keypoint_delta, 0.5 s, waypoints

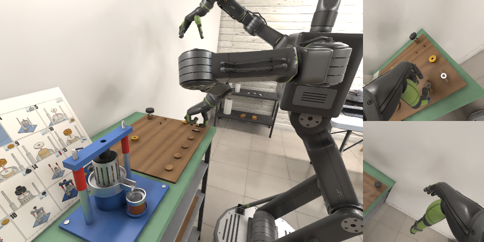R 51 1 1096, 0 100 0, -93 0 37, 96, tips 15 -12 123, 21 106 124, 4 106 125, -13 107 122, -28 104 102. L 80 382 793, 1 100 0, 93 -1 -37, 14, tips 17 -26 106, 17 -68 108, 6 -43 75, -10 -40 66, -21 -39 60. Base. Camera 416, 2 41 91, 100 -4 0

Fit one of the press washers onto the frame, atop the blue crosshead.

R500500500500500500500500500 L502524502503499498495499501t500500500i500500500m500500500r500500500l500500500 B500500500
